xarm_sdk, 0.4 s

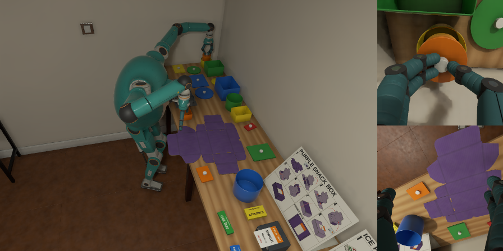R 300 -377 302, 0 0 -100, 0 100 0, 126, tips 0 -75 146, 12 74 147, -12 74 147. L 356 712 129, 0 1 -100, -92 -40 0, 10, tips 0 18 144, 12 -8 146, -12 -9 146. Base. Camera 423 -1399 1241, -6 72 -69, 99 14 5
right.set_servo_cartesian([300.5, -377.4, 302.4, 179.9, 0.2, 179.9])
right.set_gripper_position(850)
right.move_thumb(0.0, -74.9, 145.6)
right.move_index(11.5, 73.7, 146.7)
right.move_middle(-11.5, 73.7, 146.7)
left.set_servo_cartesian([355.6, 711.6, 129.2, -179.8, 0.4, -66.4])
left.set_gripper_position(66)
left.move_thumb(0.0, 18.3, 144.2)
left.move_index(11.5, -8.0, 145.6)
left.move_middle(-11.5, -9.2, 145.7)
base.move(0.0, 0.0, 0.0)

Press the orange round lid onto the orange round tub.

right.set_servo_cartesian([300.4, -377.5, 302.5, 180.0, 0.2, 179.9])
left.set_servo_cartesian([355.9, 711.2, 78.5, -179.6, 0.5, -66.3])
left.set_gripper_position(0)
left.move_thumb(0.0, -3.8, 133.8)
left.move_index(11.5, 10.0, 136.6)
left.move_middle(-11.5, 8.7, 136.8)
base.move(-0.1, -0.3, 0.0)
